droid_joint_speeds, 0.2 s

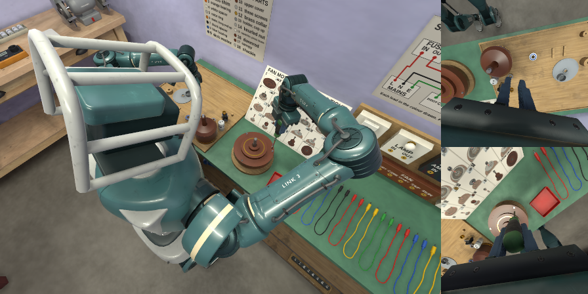R joints 122 22 -127 90 -58 70 81, 490 -115 268, -1 0 -100, -48 -88 0, 29. L joints 88 65 -85 115 -89 94 -153, 406 285 232, 0 0 -100, 39 92 0, 17. Torso joints 448. Base. Camera -10 -288 928, 36 37 -85, 67 -74 -3

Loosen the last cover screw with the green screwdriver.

[-0.12, 0.05, 0.05, -0.08, -0.08, 0.02, 0.80, 1.00, -0.01, 0.00, 0.00, 0.00, -0.01, -0.01, 0.01, 0.85, 0.004, 0.000, 0.000, 0.00]
